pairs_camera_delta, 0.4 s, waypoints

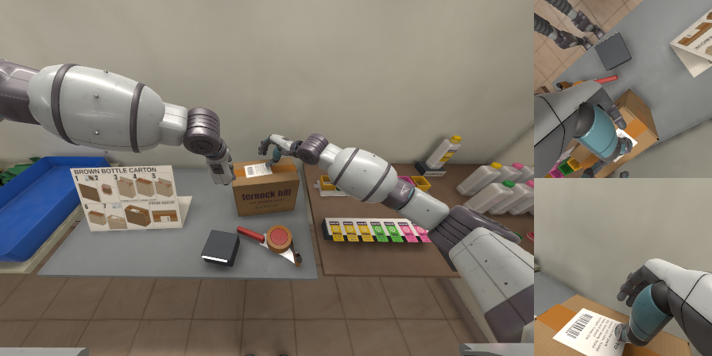R -8 -91 796, -52 48 70, -28 -87 40, 41, tips 15 27 153, 34 88 154, 9 88 154. L -141 -48 661, 11 -24 96, -7 -97 -24, 8, tips 21 -38 153, 23 -78 155, 9 -55 93. Base. Head 0 46. Camera 1533, 0 -70 -72

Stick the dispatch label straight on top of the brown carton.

R: position x=-57 y=+6 z=-14 rotation rx=+0.1 ry=+0.0 rz=+0.0 grip=-1 thumb thumb_x=+7 thumb_y=+1 thumb_z=+0 middle middle_x=+0 middle_y=+0 middle_z=+0 | L: position x=-1 y=+1 z=+0 thumb thumb_x=+0 thumb_y=+1 thumb_z=+0 index index_x=+0 index_y=+0 index_z=+0 middle middle_x=+0 middle_y=+0 middle_z=+0 | base forward=+0 left=+0 turn_left=+0.0 | head pan=+0.2 tilt=+0.1
